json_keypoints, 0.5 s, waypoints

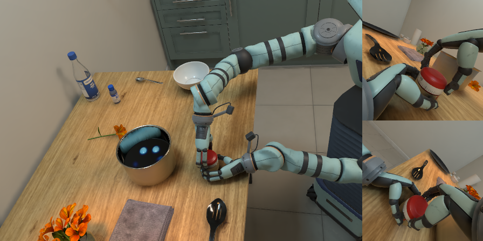R 727 -189 56, 0 0 -100, 79 62 0, 56, tips 13 6 105, 17 74 105, 3 73 105. L 728 -184 19, 33 -90 -29, -94 -34 0, 56, tips 13 -3 105, 18 -72 105, 4 -72 105. Camera 1008 395 874, -26 -67 -70, -83 53 -19
{"right": {"points": [726.8, -188.7, 175.7, 697.2, -212.4, 55.7, 756.5, -165.7, 55.6], "thumb": [12.7, 5.8, 104.8], "index": [17.1, 74.4, 105.4], "middle": [2.6, 73.4, 105.4]}, "left": {"points": [688.0, -76.7, 53.2, 691.9, -197.6, 18.3, 763.3, -171.4, 18.7], "thumb": [12.8, -3.4, 104.9], "index": [17.9, -71.7, 105.4], "middle": [3.8, -72.5, 105.4]}}

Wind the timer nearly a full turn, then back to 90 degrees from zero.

{"right": {"points": [726.7, -188.7, 175.6, 696.3, -213.3, 55.7, 757.1, -164.6, 55.6], "thumb": [12.6, 4.7, 104.8], "index": [17.1, 75.5, 105.4], "middle": [2.7, 74.5, 105.4]}, "left": {"points": [688.2, -76.7, 52.9, 699.2, -195.0, 18.0, 756.4, -174.0, 18.3], "thumb": [13.5, -25.1, 103.6], "index": [17.7, -58.2, 104.3], "middle": [3.5, -63.9, 104.0]}}
